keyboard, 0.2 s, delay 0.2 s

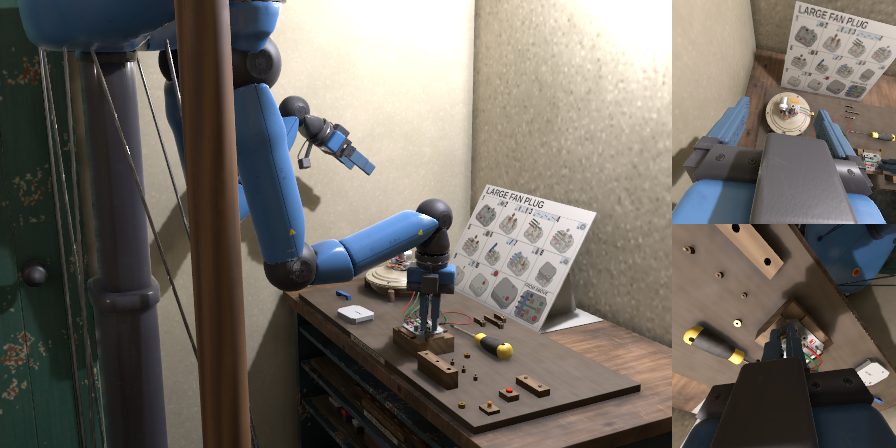R 180 555 1472, -3 100 0, -98 -3 19, 11. L 53 290 1890, 70 64 32, 41 0 -91, 94. Base. Camera 638, 0 23 97, 100 2 0

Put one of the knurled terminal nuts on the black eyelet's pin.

R> r2 z3
